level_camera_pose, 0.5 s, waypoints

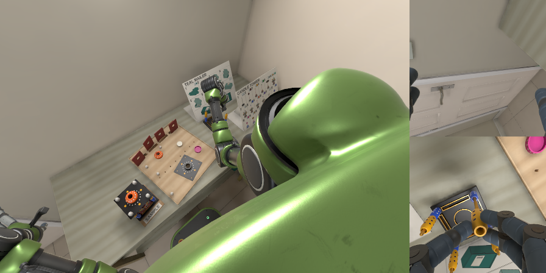R 76 712 622, -8 100 -3, -94 -9 -33, 8, tips 0 -13 145, 12 11 146, -12 12 146. L -641 600 37, -79 47 38, 43 88 -21, 126, tips 0 75 145, 12 -74 147, -12 -74 147. Base. Head -40 57. Camera 901, 0 84 54, 100 0 0
R519678405492600497406491467008t500500500i500500500m500500500 L340650259421547538543588479126t500500500i500500500m500500500 B500500500 E500500

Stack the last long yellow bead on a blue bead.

R519682405492600497406491467000t500507497i500494498m500495498 L340650259421548538543588479126 E501499
